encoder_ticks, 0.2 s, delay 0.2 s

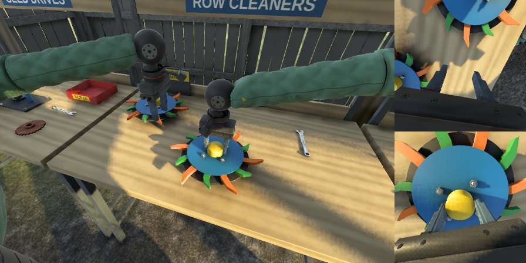R joints 104 18 -106 114 -83 74 94, 600 113 72, 0 0 -100, 0 100 0, 55. L joints 94 67 -82 127 98 -98 -30, 599 317 181, 0 0 -100, -100 1 0, 54. Torso joints 598. Base. Camera 145 31 518, 74 24 -63, 31 -95 0
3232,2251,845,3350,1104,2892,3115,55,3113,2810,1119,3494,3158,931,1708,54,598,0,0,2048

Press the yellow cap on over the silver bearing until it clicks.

3234,2252,847,3351,1108,2895,3113,70,3113,2809,1118,3493,3158,931,1708,54,598,0,0,2048
